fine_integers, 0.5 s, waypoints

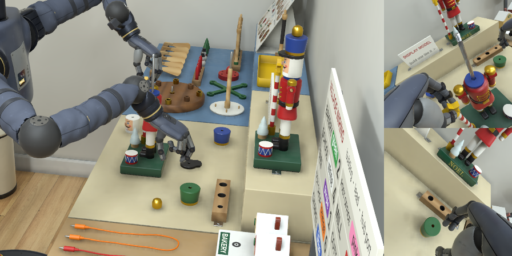R 583 -191 143, 0 0 -100, 100 3 0, 37, tips 16 21 125, 24 73 126, 7 73 125, -10 40 66, -21 39 60. L 474 104 245, 0 -20 -98, -99 13 -2, 7, tips 15 -35 124, 24 -59 125, 7 -57 126, -10 -43 55, -22 -42 50. Base. Camera 668 -1728 953, -2 90 -42, 100 5 5
58280,-19081,14257,21861,22561,-18,3737,1561,2060,12493,2361,7328,12601,676,7264,12546,-988,4006,6581,-2110,3924,5992,47365,10417,24536,19732,-22537,2289,747,1511,-3546,12421,2360,-5875,12517,659,-5710,12577,-1001,-4330,5542,-2199,-4168,5049,0,0,0

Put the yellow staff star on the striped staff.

58260,-19067,14282,21739,22592,-63,3785,1581,2068,12492,2358,7333,12599,674,7270,12542,-994,3997,6582,-2078,3928,5995,47358,10431,24521,19778,-22481,2247,1248,1519,-3227,12437,2394,-6174,12520,683,-6013,12571,-1033,-4271,5561,-2158,-4169,5042,0,1,0
